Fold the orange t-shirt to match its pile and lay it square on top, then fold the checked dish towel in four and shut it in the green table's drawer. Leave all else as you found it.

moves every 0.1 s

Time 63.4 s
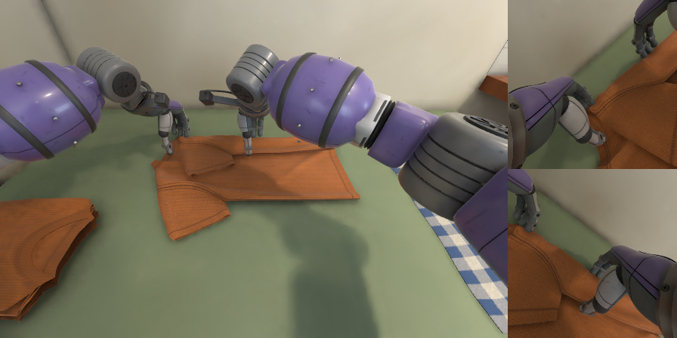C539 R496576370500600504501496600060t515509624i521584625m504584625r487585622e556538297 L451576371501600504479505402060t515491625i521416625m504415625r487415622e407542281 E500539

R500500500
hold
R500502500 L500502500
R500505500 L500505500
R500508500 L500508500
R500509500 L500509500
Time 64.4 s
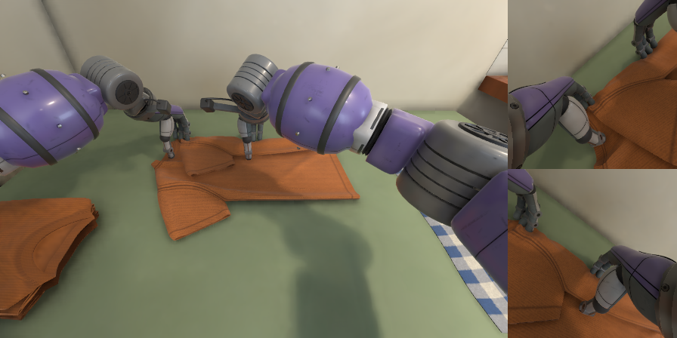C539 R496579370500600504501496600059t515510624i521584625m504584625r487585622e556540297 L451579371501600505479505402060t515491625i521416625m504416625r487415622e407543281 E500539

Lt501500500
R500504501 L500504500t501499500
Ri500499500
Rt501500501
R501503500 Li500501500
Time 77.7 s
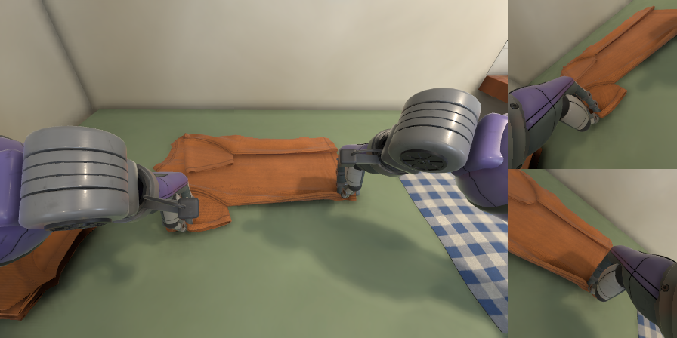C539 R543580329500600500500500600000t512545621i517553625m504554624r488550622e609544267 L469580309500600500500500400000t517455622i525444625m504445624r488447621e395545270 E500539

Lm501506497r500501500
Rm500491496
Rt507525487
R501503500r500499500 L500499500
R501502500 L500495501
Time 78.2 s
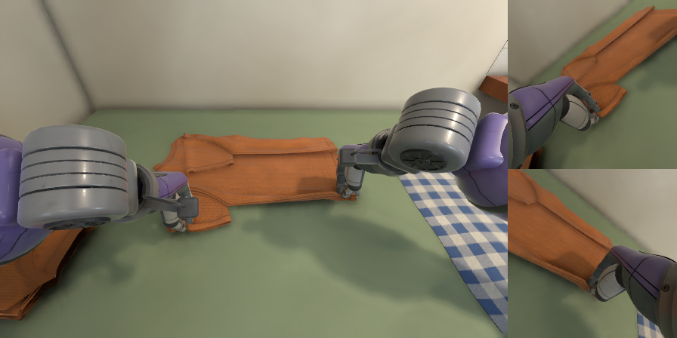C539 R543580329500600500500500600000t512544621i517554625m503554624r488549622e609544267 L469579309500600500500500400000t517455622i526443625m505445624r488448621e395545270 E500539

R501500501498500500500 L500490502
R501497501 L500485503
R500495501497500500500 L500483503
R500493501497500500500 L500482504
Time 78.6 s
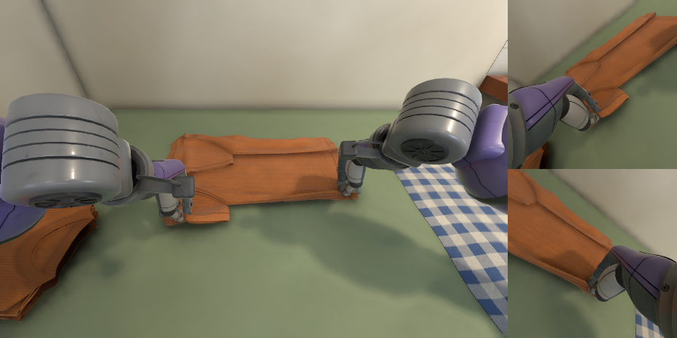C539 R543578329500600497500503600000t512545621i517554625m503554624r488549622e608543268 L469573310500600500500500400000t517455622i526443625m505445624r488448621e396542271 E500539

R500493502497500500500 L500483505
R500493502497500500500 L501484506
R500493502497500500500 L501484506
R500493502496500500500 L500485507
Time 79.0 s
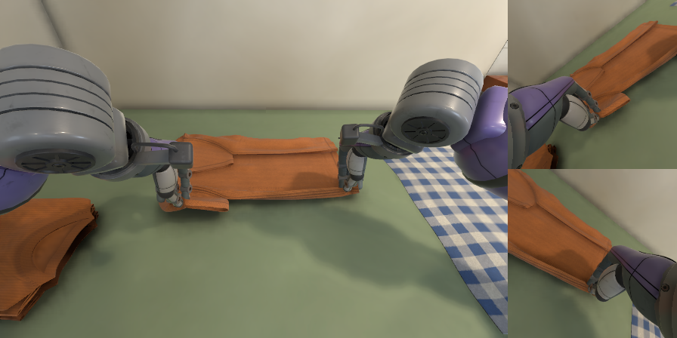C539 R544575330500600492500508600000t512545621i517554625m503554624r488549622e607542270 L469566312500600500500500400000t517455622i526443625m505445624r488448621e397539273 E500539

R500493503496500500500 L499485509499501500500
R499493503496500500500 L500486510
R500493504495500500500i502481491 L500486512498500500500
R500493505495500500500 L500487514497500500500
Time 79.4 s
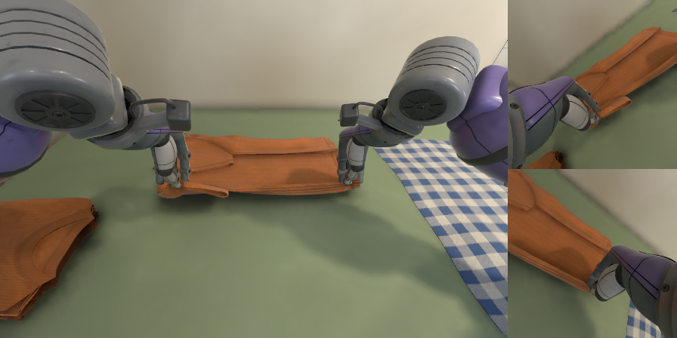C539 R543572331500599486499514599000t514545621i521554625m503554625r488549622e605541272 L469561317500600497500497400000t517455622i526443625m505445624r488448621e398536275 E500539

R500493505495500500500 L500488515497500500500e506490506
R501494505494501500500 L501489516497500500500
R500495506494500500500 L500490516497500500500
R500495506494500500500 L500492516497500500500
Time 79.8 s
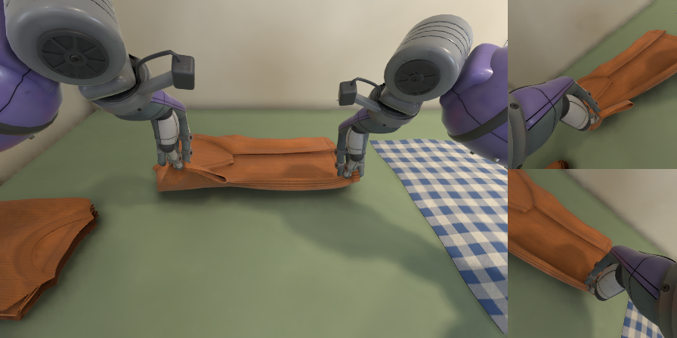C539 R544570332500598479500521598000t515546621i523553625m503554625r488549622e602539276 L469556322500600493500493400000t517455622i526443625m505445624r488448621e401533278 E500539

R500496506494500500500m502491496 L500495516497500500500
R500497506494500500500 L500496517497500500500
R500498507494500500500 L500497518497500500500
R500498507494500499500 L500497518497500500500
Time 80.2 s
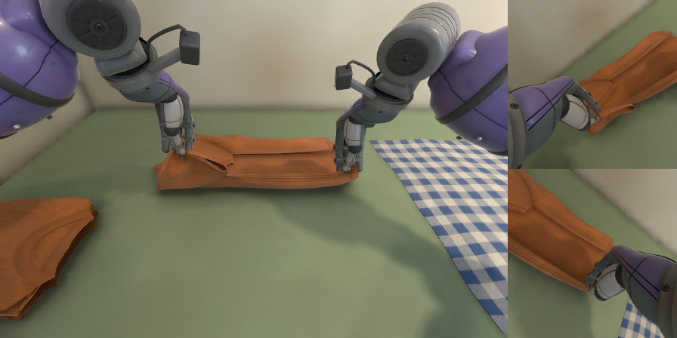C539 R544568335500595469500531595000t516546621i523553625m505554625r488549622e599538279 L469554330500599488500488401000t517455622i526443625m505445624r488448621e405532280 E500539

R501498508494500499500 L500498519496500500500
R500498508494500500500 L500498519496500500500
R500498508495500500500 L500499519497500500500
R500499507495500500500 L500499519497500500500
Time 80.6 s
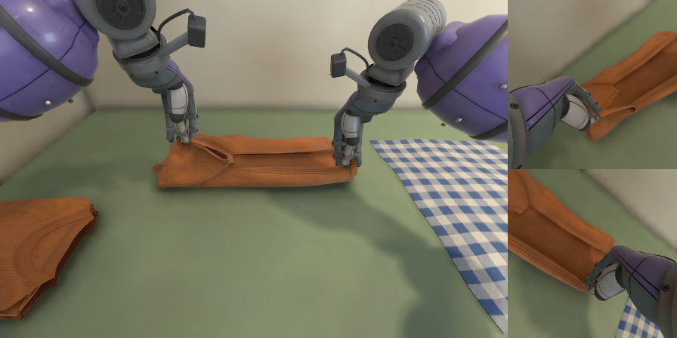C539 R544567338500592461500539592000t516546621i523553625m505554625r488549622e594536282 L468553337500598482499482402000t517455622i526443625m505445624r488448621e409531283 E500539

R500499507494500500500 L500499518497500501500
R500500507494500500500 L500500518498500501500
R500500507495500500500 L501501517498500500500
R500501507495500500500 L500502517498500500500
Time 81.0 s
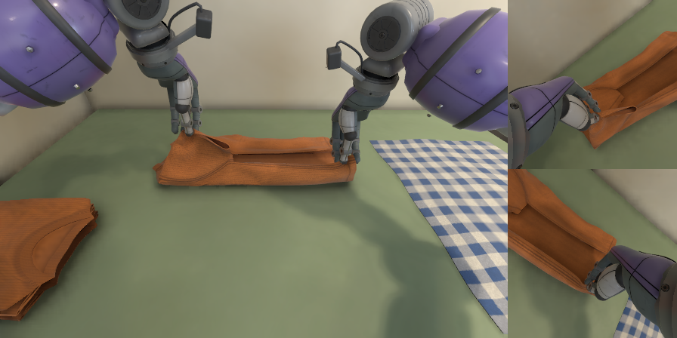C539 R544567340500589454500546589000t516546621i523553625m505554625r488549622e590535285 L469553345500598478500478402000t517455622i526444625m505445624r488448621e414530286 E500539

R500502507495500500500 L500504517498500500500
R500503507495500500500 L500506517
R500504506495500500500 L500508516499500500500e510498505
R500505506495500500500 L500509515499500500500e509499504
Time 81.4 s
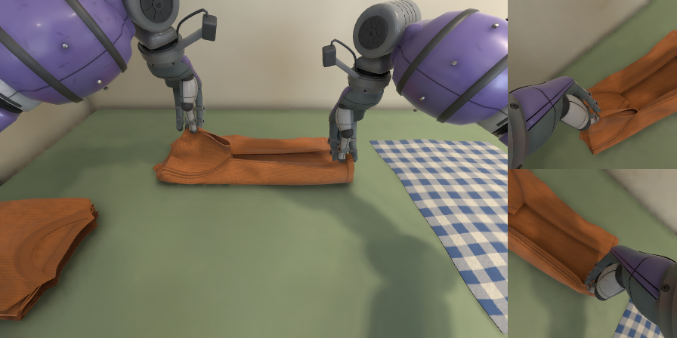C539 R543569343500585447500553585000t516546621i523553625m505554625r488549622e585535288 L469556351499597475500475403000t517455622i526444625m505445624r488448621e419530289 E500539

R500505506495500500500 L500508514499500500500e509500504
R500505505496500500500 L500509513e508500504
R500503504497500499500 L500507510e507501504
R500502503 L500504507500500500500e505502502
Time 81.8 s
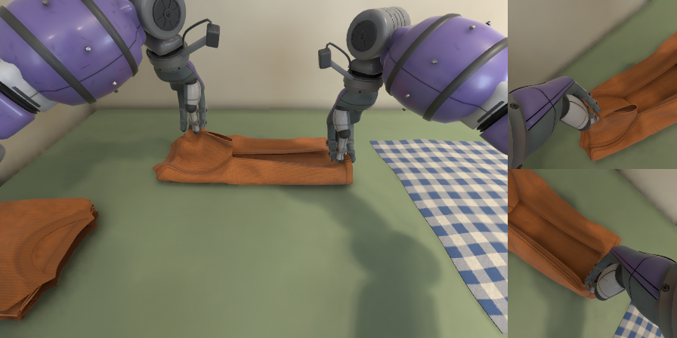C539 R544570345500582442500558582000t516546621i523553625m505554625r488549622e581534290 L468560356499597474500474403000t517455622i526444625m505445624r488448621e422530290 E500539

R500500502499500500500 L500502503e502500501
R500500500
hold
hold
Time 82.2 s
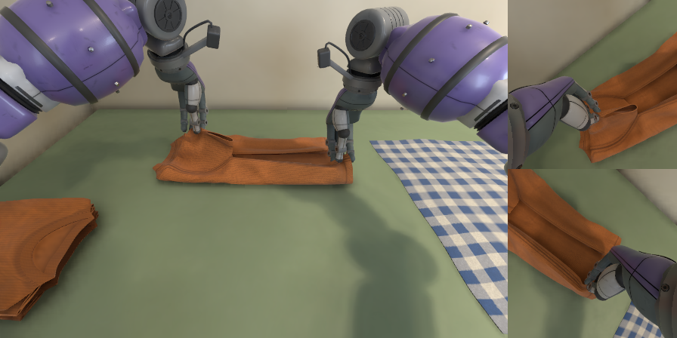C539 R543570345500581442500558581000t516546621i523553625m505554625r488549622e581534290 L468560357499597474500474403000t517455622i526444625m505445624r488448621e422530290 E500539

hold
hold
hold
hold
hold
hold
hold
L500500500499500500500
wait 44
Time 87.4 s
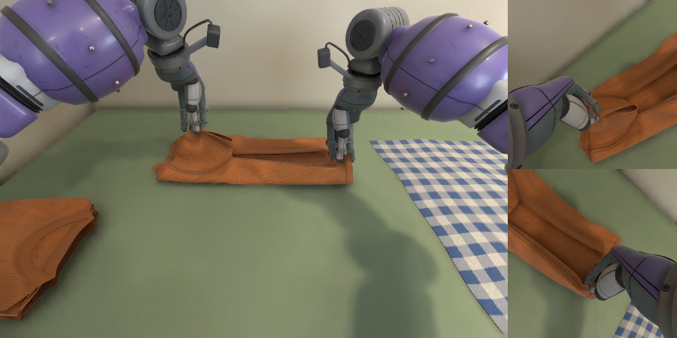C539 R543570345500581442500558581000t516546621i523553625m505554625r488549622e581534290 L468560357499596474500474404000t517455622i526444625m505445624r488448621e423530291 E500539

R500501501 L500502502
R500501503 L501503504
R500502505501500500500 L501506506499500500500
R500502506 L500507507
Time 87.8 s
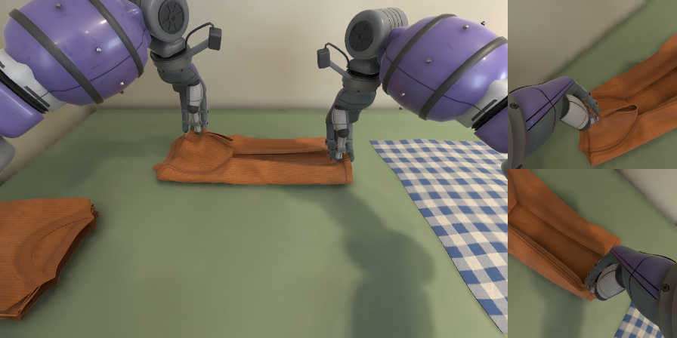C539 R543571346500582443500557582000t516546621i523553625m505554625r488549622e580534291 L469561358500596473500473404000t517455622i526444625m505445624r488448621e424530291 E500539

R500503506502500500500 L500509508499499500500
R501503506 L501510509499499499500
R501503506502500500500 L501511509
R500504506502500500500 L500511508499500500500
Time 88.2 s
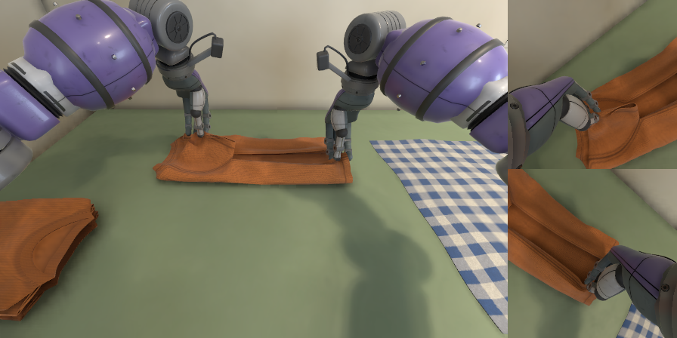C539 R544572349500583445500555583000t516546621i523553625m505554625r488549622e579534291 L469565362501596472500472404000t517455622i526444625m505445624r488448621e427531292 E500539

R500504506502500500500 L500510507
R500504506502500500500 L500510508499500500500
R500504506503500500500 L500511508499500500500
R500505505 L501512507499500500500
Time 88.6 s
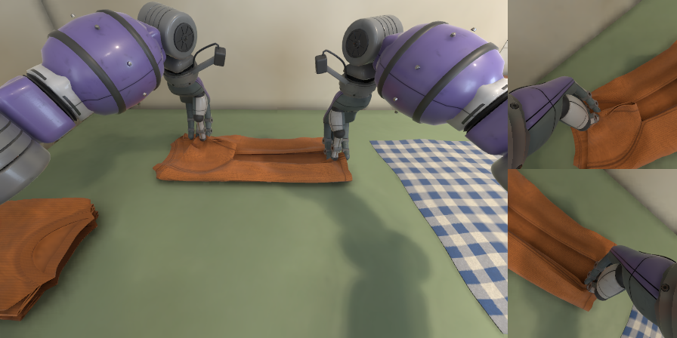C539 R544574351500585448500552585000t516546621i523553625m505554625r488549622e578535291 L469570365500595470500470405000t517455622i526444625m505445624r488448621e430532293 E500539

R501505504502500500500 L500511506
R500505504502500500500 L500510505
R500503503502500500500 L500508504500500500500
R500502502502500500500 L500506502
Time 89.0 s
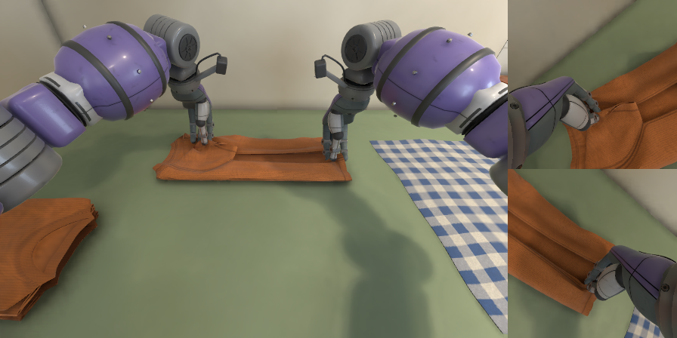C539 R544575353500586450500550586000t516546621i523553625m505554625r488549622e578536291 L469574367500595469500469405000t517455622i526444625m505445624r488448621e432534294 E500539

R500501501 L500503501
hold
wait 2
Rt503521489i497483492 L500500500499500500500t502476488i494517493m500506498
Rt501510496i497490496m499495498r500503500 Lt500488495i495511496m500503499r500498500
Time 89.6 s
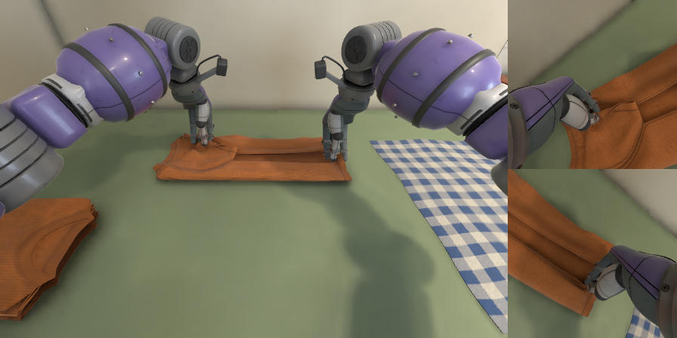C539 R544576353500587450500550587000t514546621i521554625m505554625r488549622e579536291 L469574367500595469500469405000t516455622i524443625m505445624r488448621e433534294 E500539

R500500501t501495502i500501499m499502500r500507500 L500500501t499504501i497503499m500498501r500494500
R500499501t502490503i502503500m500503500r500507500 Lt500509502i499500500m500497501
R500499501t502486503i501505499m501505499r500508500 L500499501501500500500t500513502i498497500m500495501r500493500
R500499501501500499500t501488502i501505500m500505500r500506500 L500499502t500511502i499495500
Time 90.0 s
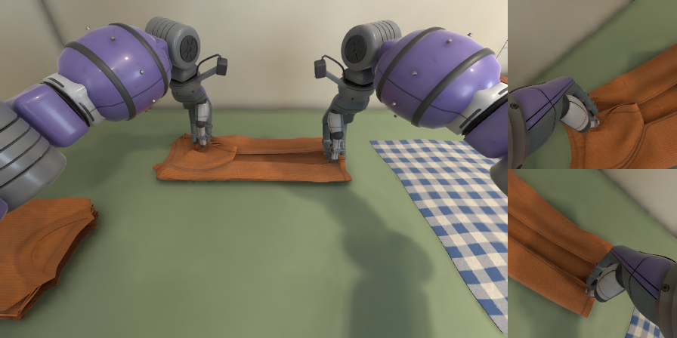C539 R544575353500587450500550587002t515539623i520557625m504557625r488555622e578536291 L469574367500595469500469405003t515461624i522443625m504443625r488443621e433534294 E500539

R500499502502500499500t500493500i501505500m500505500r500506500 L500499502501500500500t500506500i500495500m500496500r500495500
R500498503502499500500r500504500 L500499503501501500500m500497500
R500498503502500500500t500498500i500504500m500504500r500505500 L500499503502501500500t500502500i500496500m500496500r500496500
R500498503503500500500 L500499503502500500500t500502500
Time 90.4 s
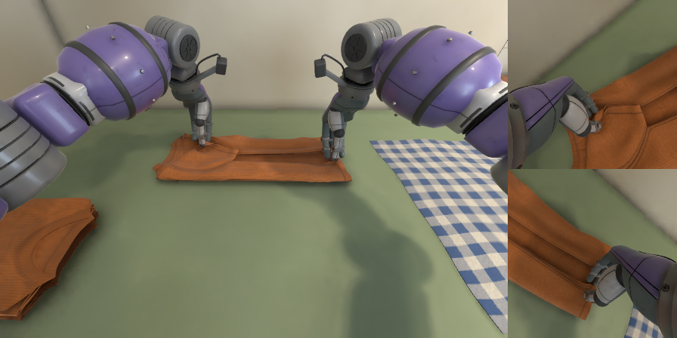C539 R544575355500588453500547588018t515530624i521563625m504563625r488563622e578536291 L469574368500596471500471404018t515470624i521437625m504437625r488436621e434534294 E500539

R500499504504500500500t500497500i500504500m500504500r500504500e504496499 L500499504502500500500t500504500i500496500m500496500r500496500
R500499506505500500500 L500499506503500500500t500503500i500498500
R500498507507500500500t500497500i500503500m500503500r500503500 L500498507505500500500t500503500i500497500m500497500r500497500
R500498507509500500500 L500498508506500500500t500502500
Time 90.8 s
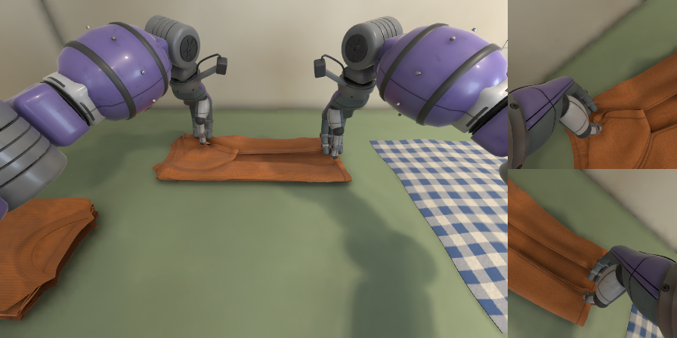C539 R544574357501591458500542591024t515528624i521567625m504567625r488567622e580535291 L469573370500597474500474403025t515473624i521433625m504433625r488433621e433534294 E500539

R500498507509500500500t500497500i500502500m500502500r500503500 L500498507507500500500t500503500i500498500m500498500r500498500
R500498507509500500500r500502500 L501498506507500500500t500502500
R500496505509500500500t500497500i500502500m500502500r500502500 L500496504506500500500t500502500i500498500m500498500r500498500
R500492503509500500500 L500493503506500500500
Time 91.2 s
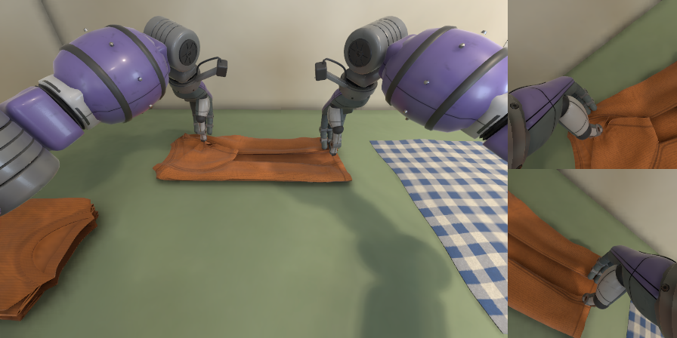C539 R544573360501596472500528596030t515524624i521569625m504569625r488570622e584536289 L469572374500599484500484401030t515476624i521431625m504431625r488430621e431535293 E500539

R500488503509500500500t500498500i500502500m500502500r500501500 L500490502507500500500t500502500i500498500m500498500r500498500
R500486503509500500500r500501500 L500488502507500500500
R500484502508500500500t500499500r500501500 L499486501506500500500t500502500i500499500
R500484501507500500500m500501500 L500485501506500500500i500499500m500499500r500499500
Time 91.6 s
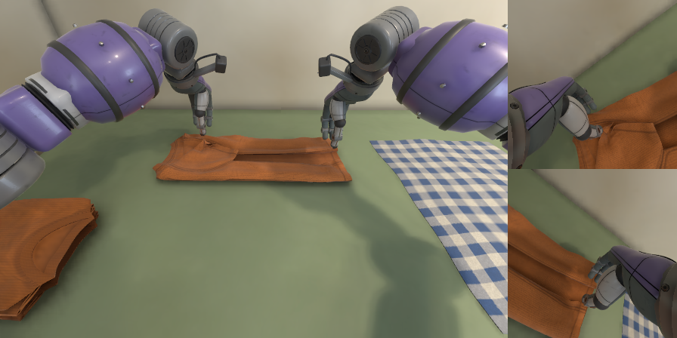C539 R543568362501599484500516599033t515523624i522571625m504571625r487572622e587535287 L469567375500600494500494400034t515477624i521429625m504429625r488428621e428534292 E500539

R500485501506500500500 L500487500505500500500e493493498
R500488500505500500500 L500489500504500500500
R500492500 L500493500
R500497500501500500500
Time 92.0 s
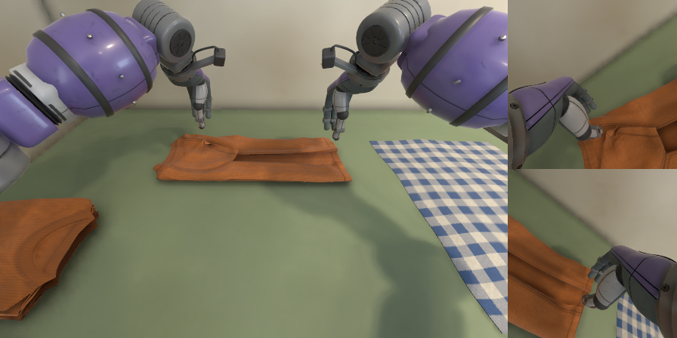C539 R544563362501600491500509600034t515522624i522571625m504572625r487572622e589534286 L469563375500600499500499400035t515478624i521428625m504428625r488428621e426532292 E500539

hold
R500500500 L500500500
hold
R500500500500499500500 L500499499
R500500500501497501500 L499497497
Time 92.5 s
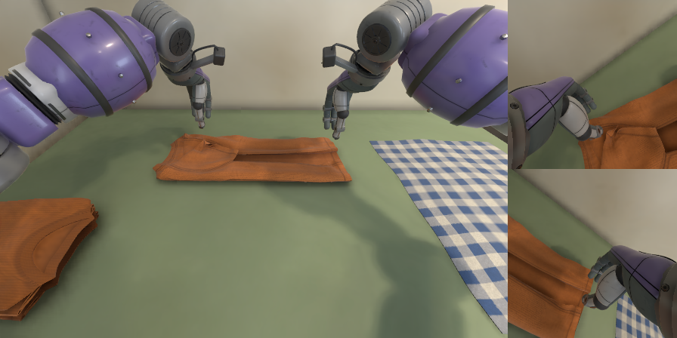C539 R543563362501600491499509600034t515522624i522571625m504572625r487572622e589534286 L469563375500600499500499400035t515478624i521428625m504428625r488427621e426532292 E500539

R500499500502494501500 L498494494
R501497499502492500500 L497492491
R500497499502490500500 L497491489
R500497499503488501500 L496490487501499499500
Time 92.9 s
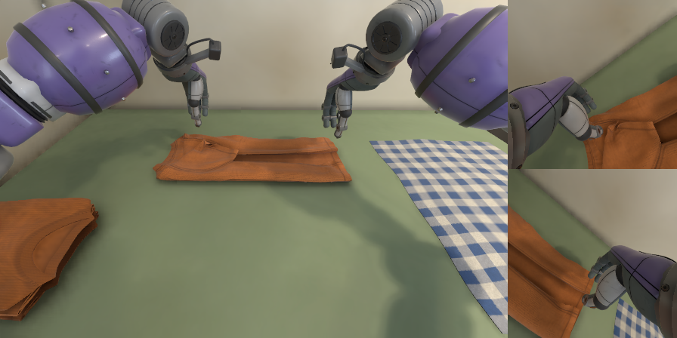C539 R544562362501600494487506599034t515522624i522571625m504572625r487572622e591534285 L468559371500600500500500400035t515478624i521428625m504428625r488427621e423532291 E500539

R501498499503487501500 L496490486
R501497499503487501500 L497491485
R500498499502487501500 L497492484
R501499499502487501500 L497493484
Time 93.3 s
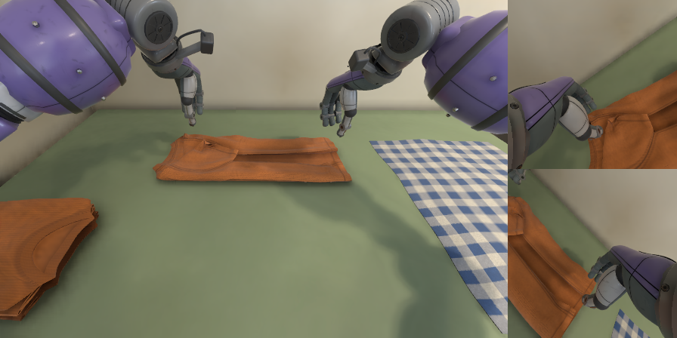C539 R544561362500600498468502595034t515522624i522571625m504572625r487572622e594536283 L466556365501600501501501400035t515478624i521428625m504428625r488427621e417531288 E500539

R501499499501487501500 L497494484
R501499499501487500500 L498495484
R501499499501487500500e502498499 L498497483
R501500499501487500500 L498499483
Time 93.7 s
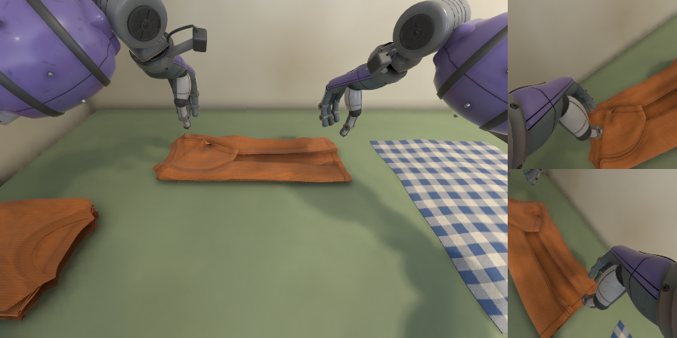C539 R544560362500600500451500587034t515522624i522571625m504572625r487572622e595536282 L465554358501600501501501400035t515478624i521428625m504428625r488427621e413531286 E500539

R501500499500487501500 L498500482
R501501499500487500500 L498500482500501500500
R501501499500486500500 L499500481499502500500e488498492
R501501498500487500500 L499500480499502500500
